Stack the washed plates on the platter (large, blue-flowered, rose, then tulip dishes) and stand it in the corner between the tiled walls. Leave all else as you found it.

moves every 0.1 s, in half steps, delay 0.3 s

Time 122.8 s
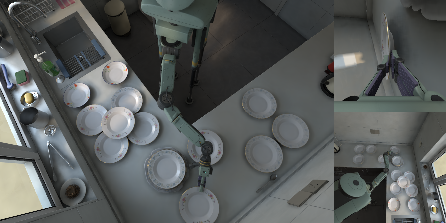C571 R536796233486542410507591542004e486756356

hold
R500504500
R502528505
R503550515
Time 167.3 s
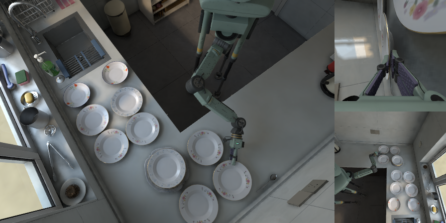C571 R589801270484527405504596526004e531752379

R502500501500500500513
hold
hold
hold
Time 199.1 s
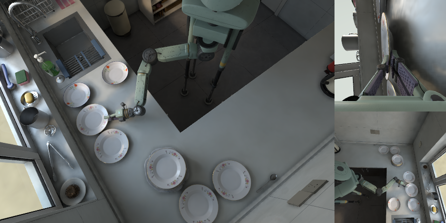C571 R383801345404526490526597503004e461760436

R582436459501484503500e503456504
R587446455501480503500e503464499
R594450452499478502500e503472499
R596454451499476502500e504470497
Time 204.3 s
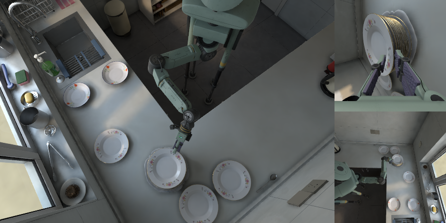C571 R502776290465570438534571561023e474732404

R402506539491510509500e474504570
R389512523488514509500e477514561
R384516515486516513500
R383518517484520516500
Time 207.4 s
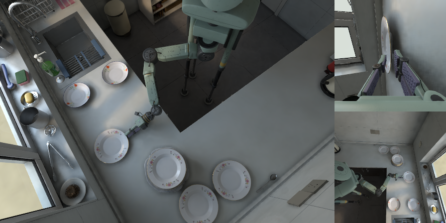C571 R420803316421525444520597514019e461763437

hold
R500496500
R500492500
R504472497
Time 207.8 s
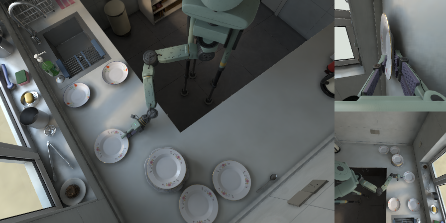C571 R415804312422525443520597514013e461763434

R511446497
R528418491499498502500e496450503
R546404484499494502500
R564408476499490502500
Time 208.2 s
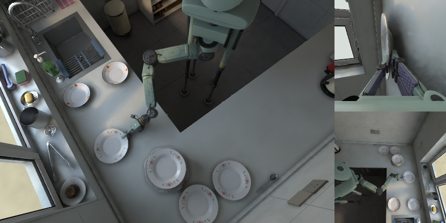C571 R415801312422526443521597515004e461760434

R576418471499490502500e505448487
R588430466499488502500e507452479
R594438463500486500500
R596448464500486500500
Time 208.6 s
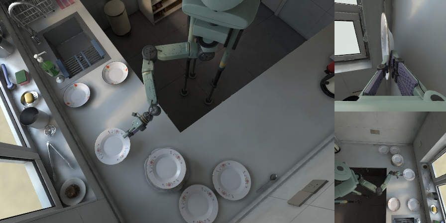C571 R424785310424528441522596517004e461750434

R599454462500486500500e510474466
R604462462500484500500e512474463
R604468462500484500500e513478461
R608472459500484500500e514484455
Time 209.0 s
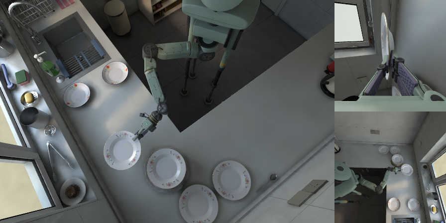C571 R446771302431530434522595521004e464739427

R606480458500486500500e517486450
R606486458500486500500e520490444
R605492460500488500500e522496441
R607502461497490501500e525502434
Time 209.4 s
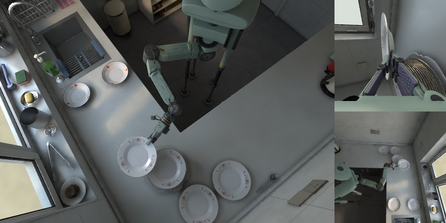C571 R465766295438533428521594525004e466736421

R602514461496490503500e529508432
R579530469
R550536480
R526524490498498499500
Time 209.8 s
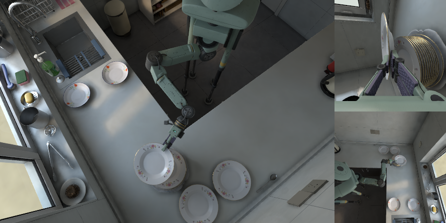C571 R487765286445534424520594528004e471734407

R508506498
hold
R499498502496500503500
hold
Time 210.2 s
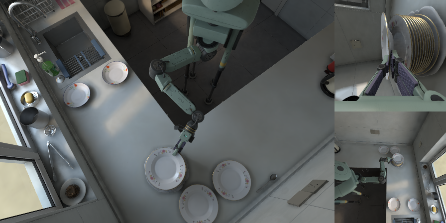C571 R500772281447534422519594529004e475738398

hold
hold
hold
hold
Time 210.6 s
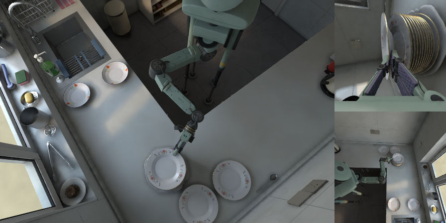C571 R500772281448534422519594528004e475738398

R499494502
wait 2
R502498501
hold
R501504498
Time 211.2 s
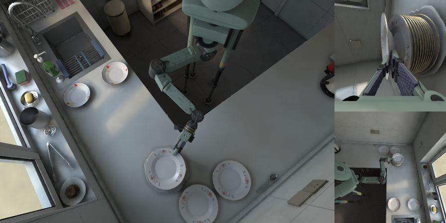C571 R500771282447534422519594528004e475738398

R500516496
R500524496
R498520499499500502500
R499512502
R499504502
R500502500500500500514
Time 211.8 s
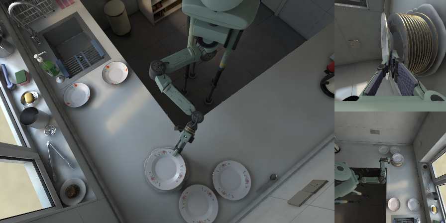C571 R500774281447534422519594528004e475740398

R500500500500500500511
hold
hold
R499498497506500497506
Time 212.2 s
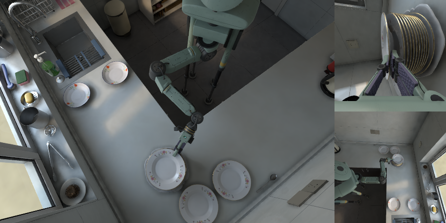C571 R500776281448535422520594529005e475741397

R496494495518502487500e506476497
R496492495527502481500
R497496496532500476500
R499500497533498477500
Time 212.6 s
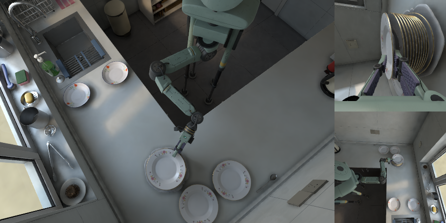C571 R499776281448539424521592532020e475739397

R499500497533500477500
R504498505526500482500
R509498512
R513496521e497488510
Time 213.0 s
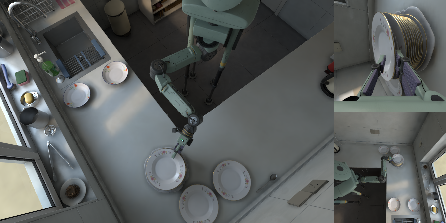C571 R499776280455560434534580550024e477736396

R518496526
R523494533
R532492545
R552490547498496499495
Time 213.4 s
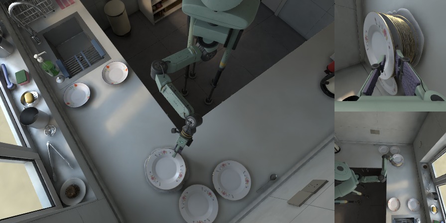C571 R501775283460571441539571558024e477734396

R581494536495490502500e504486500
R599500512489484503500e514490483
R606508483485476503500e518508469
R605514467480470503500e518520464
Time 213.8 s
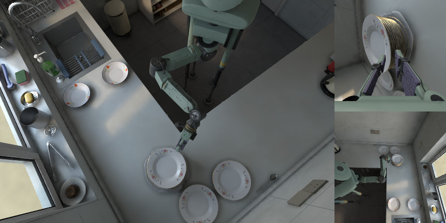C571 R508774291461570440539571558023e476733399

R596518467479468504500
R589518472476466505500
R586520477476466505500
R586524486477466503500e502538485
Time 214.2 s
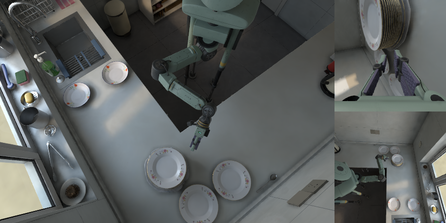C571 R531775288471560426526580555019e480735392

R585526492477466503500e503538486
R584530501477466503500e502546488
R589538509476466505500e503556486
R591546510477468503500
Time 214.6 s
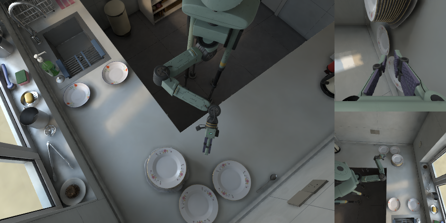C571 R548779285487548413513587547019e481741388

R588558506479470504500
R574564498485476503500
R547560490490486501500
R523544488496492500500
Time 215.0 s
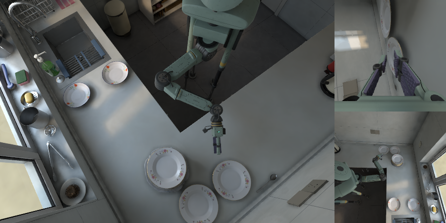C571 R566787286507533406501594533019e482751385

hold
hold
hold
hold
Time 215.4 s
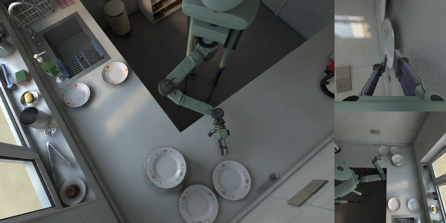C571 R577799284518526405496597525019e486765381

hold
R498502499
hold
hold
hold
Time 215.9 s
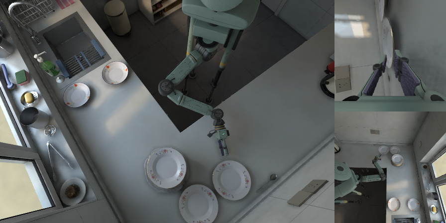C571 R577799284518526405496597525019e486765381

R503514474499500502500e514506487
R508528449e528512474
R510528441497500501500e532514472
R510516446
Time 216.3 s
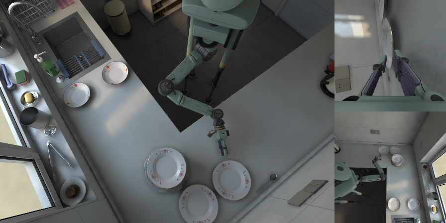C571 R577799284518526405495597525019e486765381

R508506461
R507502472500500500481
R503500486
R500498496
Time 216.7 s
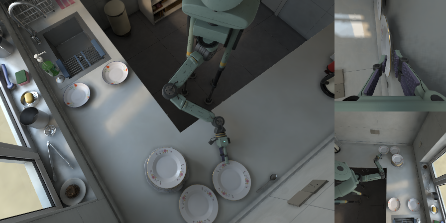C571 R579804272518525405495597524019e492768376

hold
R498492499
R497470501500502500500
R492444502500504500500
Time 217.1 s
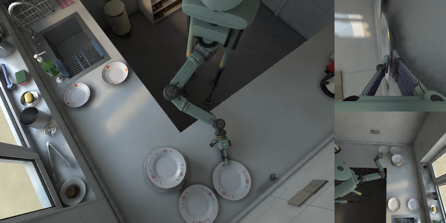C571 R580804270518525405495597524004e494768375

R484414505498510499500
R469396506498516499500e489436503
R454396509498522499500
R440404512497526498500e488442514
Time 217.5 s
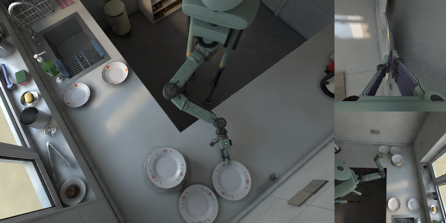C571 R578795270514527405496596527004e493760374

R427414512498532499500e489448515
R418422511498536499500e492454514
R413434513498538499500e492462514
R414448511498538499500e493470512
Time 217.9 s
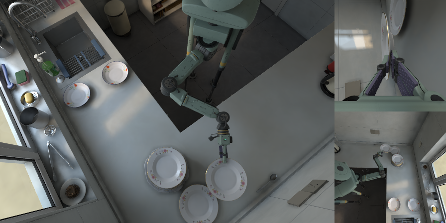C571 R566775272496529404501596529004e491746377

R410456509498538499500e497474510
R406462509500540500500e498478508
R401470509500538500500e494484510
R392476508500538500500e491490511
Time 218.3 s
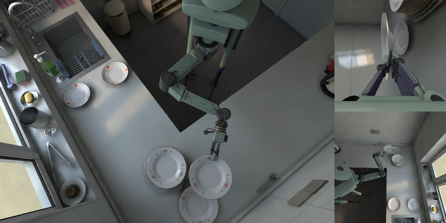C571 R550765275473531409509595530004e490740379

R389486509500536500500e488496514
R384498511500534500500e483500518
R388516511499528502500e479508521
R396532510499522502500e476514523
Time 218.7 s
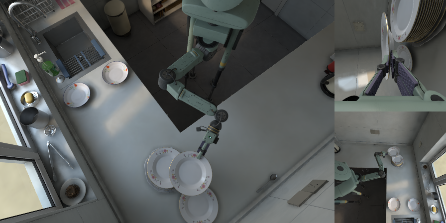C571 R529759276450534420518594528004e489736381

R424546508499514502500
R458548506499506502500
R482532504
hold
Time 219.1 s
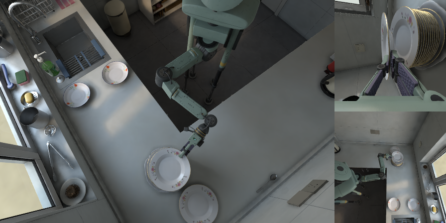C571 R506764278436535432524594526004e484738385

R502496501496500503500
hold
hold
R500508500498500503500
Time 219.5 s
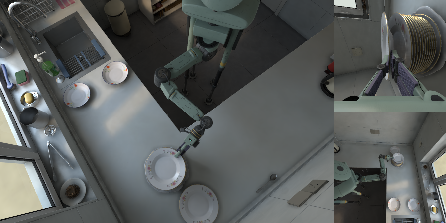C571 R503770279435536433525593526004e482741387

R499516502497500505500
R499520502
R499514502
R501508503
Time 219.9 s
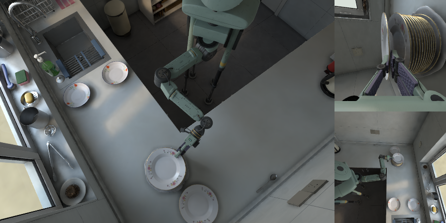C571 R503771279435535433524594525004e482742387

R500504500500500500514
R500502500500500500511
hold
hold
